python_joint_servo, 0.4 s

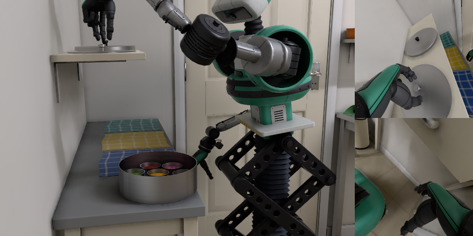R joints -47 12 6 123 17 -41 -11, 193 -256 604, -16 -4 -99, 97 17 -17, 96, tips 15 -12 123, 21 106 124, 4 106 125, -13 107 122, -28 104 102. L joints 107 32 -54 70 98 -98 -20, 548 124 1228, 0 1 -100, -42 91 1, 47, tips 15 -16 124, 23 -78 126, 6 -78 125, -10 -40 66, -21 -39 60. Torso joints 234. Base. Camera 506 1237 1211, -14 -97 -21, -99 15 -2
right.servo_j([-0.823, 0.210, 0.098, 2.139, 0.305, -0.714, -0.196])
right.gripper.move(0.096)
right.move_thumb(0.015, -0.012, 0.123)
right.move_index(0.021, 0.106, 0.124)
right.move_middle(0.004, 0.106, 0.125)
right.move_ring(-0.013, 0.107, 0.122)
right.move_little(-0.028, 0.104, 0.102)
left.servo_j([1.869, 0.552, -0.935, 1.221, 1.713, -1.705, -0.353])
left.gripper.move(0.047)
left.move_thumb(0.015, -0.016, 0.124)
left.move_index(0.023, -0.078, 0.126)
left.move_middle(0.006, -0.078, 0.125)
left.move_ring(-0.010, -0.040, 0.066)
left.move_little(-0.021, -0.039, 0.060)
torso.move(0.234)
base.move(0.000, 0.000, 0.000)

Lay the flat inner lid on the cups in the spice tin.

left.servo_j([1.848, 0.545, -0.939, 1.228, 1.700, -1.681, -0.355])
left.move_little(-0.021, -0.039, 0.059)
